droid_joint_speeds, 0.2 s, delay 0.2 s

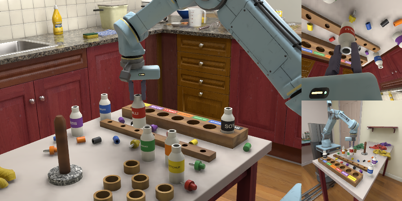R joints 4 42 -2 77 -19 72 21, 660 -59 164, 0 -1 -100, 73 68 0, 22. Torso joints 529. Camera -103 737 506, 63 -71 -31, -76 -65 -3

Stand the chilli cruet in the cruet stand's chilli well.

[0.29, 0.32, -0.05, -0.59, -0.07, 0.30, -0.35, 1.00, 0.000]
